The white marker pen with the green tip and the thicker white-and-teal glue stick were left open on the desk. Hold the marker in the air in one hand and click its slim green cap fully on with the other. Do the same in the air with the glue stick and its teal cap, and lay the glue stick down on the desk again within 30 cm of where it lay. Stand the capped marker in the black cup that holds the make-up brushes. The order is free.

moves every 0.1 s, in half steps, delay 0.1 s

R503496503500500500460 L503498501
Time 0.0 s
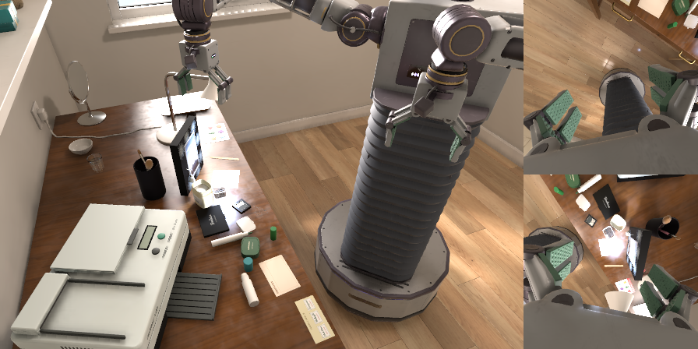C541 R456611464500600501410500543112e492556558 L575604393500600500410500544112e675563386

R509494501499502496460
R520490497496504489460
R537484490491510476460
R554478484486514463473
R569472478482518451500
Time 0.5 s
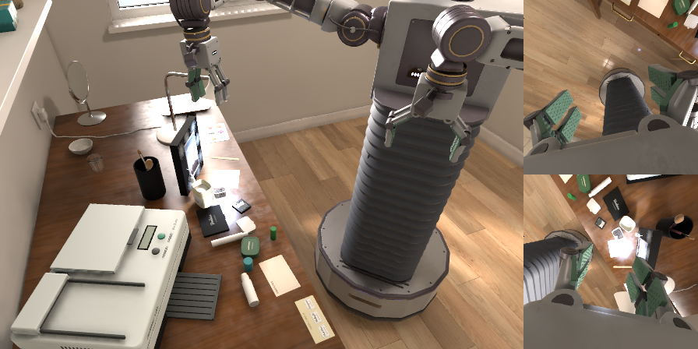C541 R461609462512599496413513547061e492558558 L575604393500600500410500544112e675563386

R578470475481522445500
R576470475482520447500e489552504
R567472479482518453500e497534510
R559476482484516457500e506506515
R558476484486516458500e508494514
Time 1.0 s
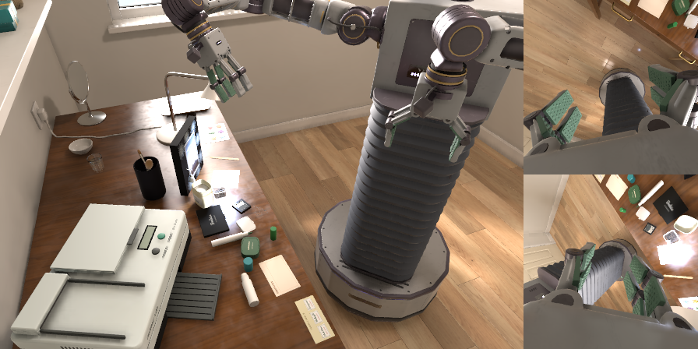C541 R477603456548585479434551555060e490569560 L575604393500600500410500544112e675563386

R560474484486514458500e512488519
R560476484484516459500
R546480487487514466500
R531484492492508478500
R522490496494504485500 L503496501
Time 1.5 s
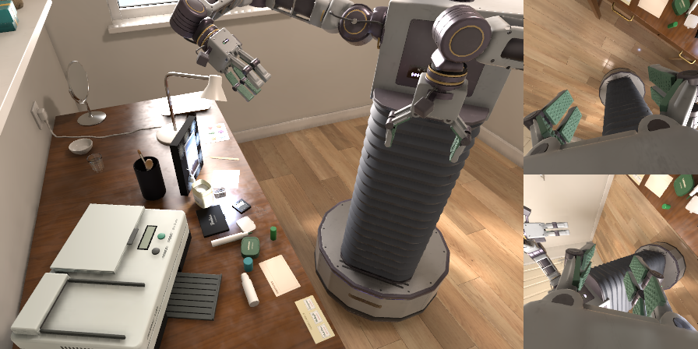C541 R491597451571559461466577555060e493565566 L575604393500600500410500544112e675563386

R518492496496504489500
R518492496496504489500
R519490495496504489500
R520490497496506489500e497516503
R518490497496506489500e495526504
